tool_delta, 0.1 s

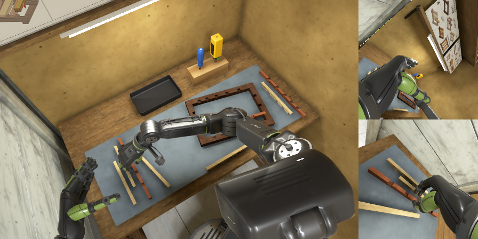R -247 1025 403, -8 99 13, -86 0 -51, 19, tips 15 30 124, 24 63 126, 6 64 126, -10 40 66, -21 39 60. L -214 599 200, 75 -9 66, 65 -10 -75, 96, tips 15 12 123, 21 -106 124, 4 -106 125, -13 -107 122, -28 -104 102. Base. Camera 1078, -5 86 51, 100 6 0

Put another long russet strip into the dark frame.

R501500504t500500500m500500500r500500500l500500500 L500500500500500500500 B500500500
